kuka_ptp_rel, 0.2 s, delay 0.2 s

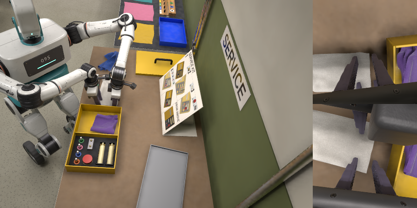R joints 102 -6 -100 93 -84 71 -124, 353 144 15, 8 15 -99, 68 -73 -6, 37. L joints 118 39 -125 105 -66 73 96, 419 197 17, -11 -1 -99, 67 -74 -7, 36. Torso joints 240. Base. Camera 1080 -415 1131, -34 54 -77, 75 65 13

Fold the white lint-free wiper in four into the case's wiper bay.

R: PTP_REL {A1 -0.13, A2 0.49, A3 0.29, A4 0.18, A5 0.32, A6 -0.03, A7 -0.78}
R: GRIP(0.0)
L: PTP_REL {A1 -0.23, A2 -0.14, A3 -0.12, A4 0.12, A5 -0.26, A6 -0.30, A7 0.22}
L: GRIP(0.0)
